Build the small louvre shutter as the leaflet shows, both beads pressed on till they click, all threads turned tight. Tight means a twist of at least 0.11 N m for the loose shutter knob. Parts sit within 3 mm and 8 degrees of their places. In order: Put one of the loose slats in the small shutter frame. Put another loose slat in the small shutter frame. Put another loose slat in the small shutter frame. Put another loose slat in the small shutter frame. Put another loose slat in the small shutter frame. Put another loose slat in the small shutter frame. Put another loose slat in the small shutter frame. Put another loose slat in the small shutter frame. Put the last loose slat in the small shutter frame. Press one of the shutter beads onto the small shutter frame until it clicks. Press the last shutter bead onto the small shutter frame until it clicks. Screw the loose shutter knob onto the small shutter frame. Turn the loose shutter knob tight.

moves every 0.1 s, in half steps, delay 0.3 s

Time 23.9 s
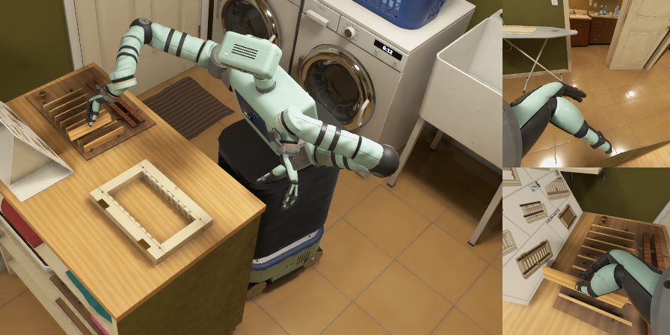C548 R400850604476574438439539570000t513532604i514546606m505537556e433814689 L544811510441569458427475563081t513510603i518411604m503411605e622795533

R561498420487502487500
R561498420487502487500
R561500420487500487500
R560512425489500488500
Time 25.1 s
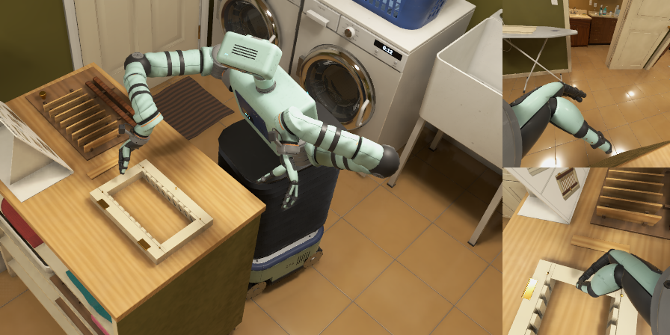C548 R431858562489564424452563561000t513534604i514544605m505537556e434823652 L544811510441569459427475563081t513510603i518411604m503411605e622795533

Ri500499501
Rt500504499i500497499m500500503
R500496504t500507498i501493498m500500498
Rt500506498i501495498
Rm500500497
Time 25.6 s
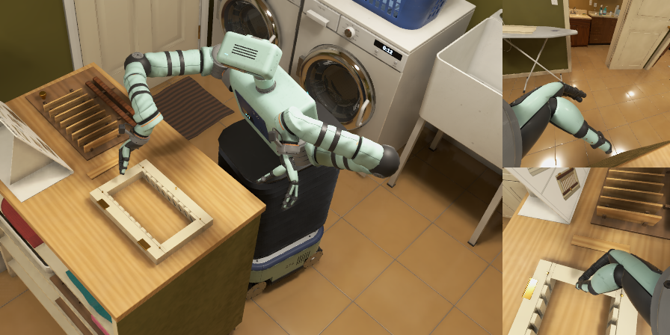C548 R431858562489564424452563561000t513534605i514544606m505536562e434823652 L544811510441569459427475563081t513510603i518411604m503411605e622795533

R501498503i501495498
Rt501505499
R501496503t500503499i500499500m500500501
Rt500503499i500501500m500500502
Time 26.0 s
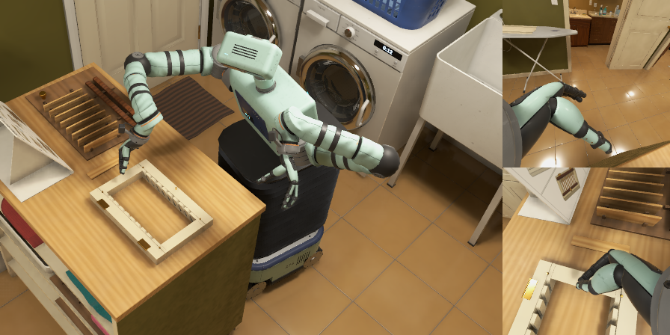C548 R431858562489564424452563561000t512534605i514542605m505537558e434823652 L544811510441569459427475563081t513510603i518411604m503411605e622795533

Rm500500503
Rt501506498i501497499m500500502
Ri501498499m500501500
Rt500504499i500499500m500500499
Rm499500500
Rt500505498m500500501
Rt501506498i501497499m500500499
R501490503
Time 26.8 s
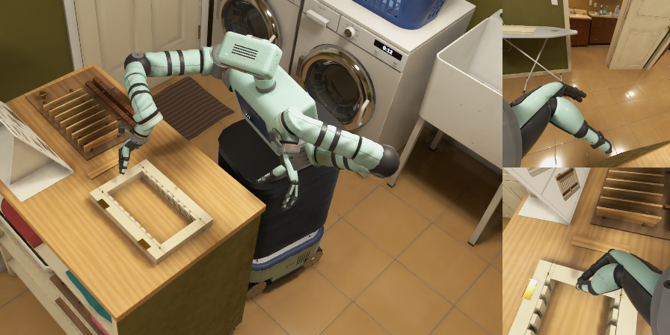C548 R431858562489564424452563561000t512534605i515542605m505537560e434822652 L544811510441569459427475563081t513510603i518411604m503411605e622795533

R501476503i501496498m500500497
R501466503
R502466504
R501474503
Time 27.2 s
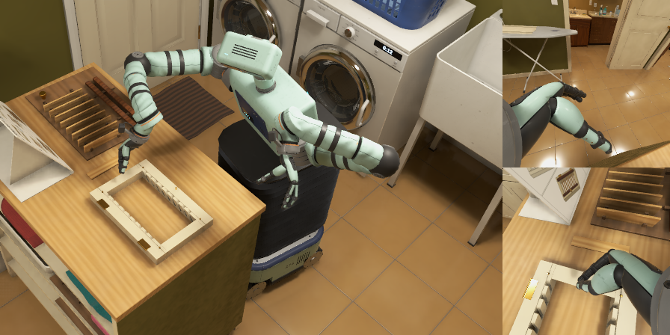C548 R431857562489564424452563561000t512535604i515543606m505537559e434822652 L544811510441569459427475563081t513510603i518411604m503411605e622795533

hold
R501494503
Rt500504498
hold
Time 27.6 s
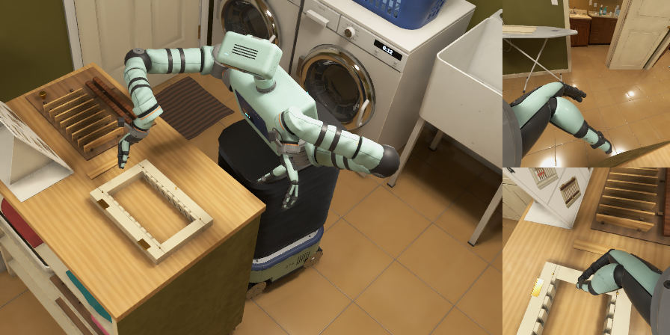C548 R431851562489564424452563561000t512535604i515544605m505537558e434818652 L544811510441569459427475563081t513510603i518411604m503411605e622795533

Rt500502499i500499500
Rt500492502i499512503
Rt499473503i498525503m500500502
Rt500463501i498541498m500500504
Rt501464498i499531497m500500504
Rt501474496
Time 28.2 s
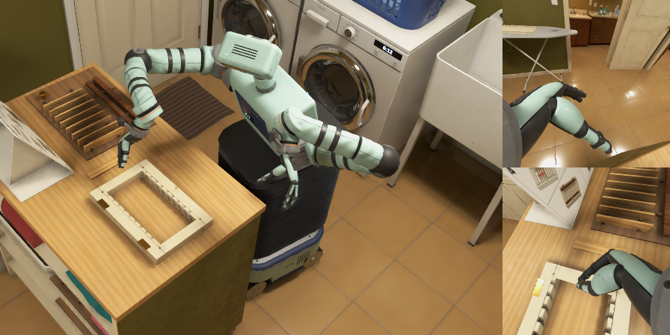C548 R431851563489564424452563561000t512534604i515546606m505537558e434818652 L544811510441569459427475563081t513510603i518411604m503411605e622795533

Ri500511497
Rm500500501
hold
hold
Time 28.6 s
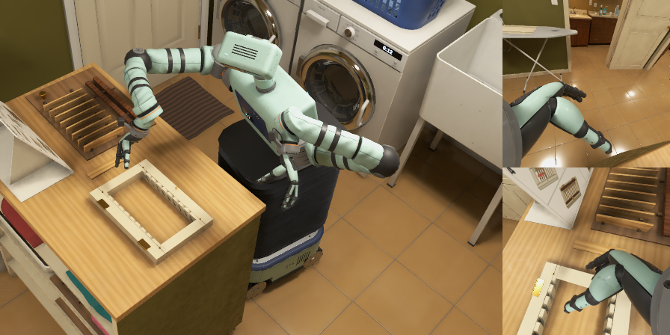C548 R431851563489564424452563561052t512495605i513582606m505537562e434818652 L544811510441569459427475563081t513510603i518411604m503411605e622795533

Rt501500500 B499504500
Rt500501500 B497515500
B496525500
B496526500
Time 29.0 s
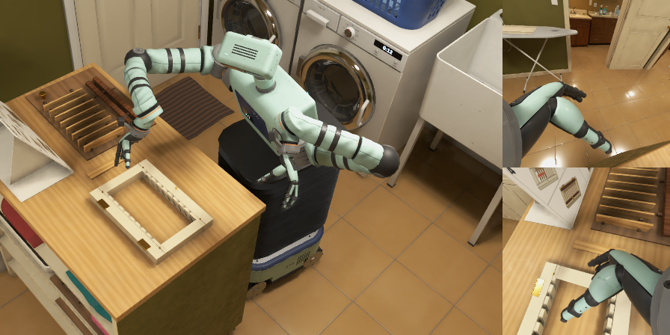C548 R431851563489564424452563561062t512489603i513589604m505537562e434818652 L544811510441569459427475563081t513510603i518411604m503411605e622795533

B497516500
hold
hold
hold
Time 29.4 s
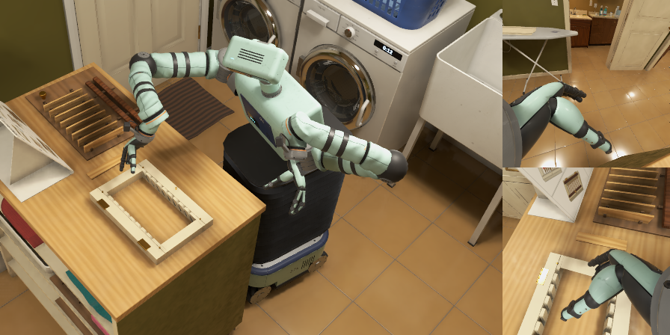C548 R437851556489564424452563561061t513490603i513589604m505537563e440818645 L550811503441569459427475563081t513510603i518411604m503411605e628795527

hold
hold
hold
hold
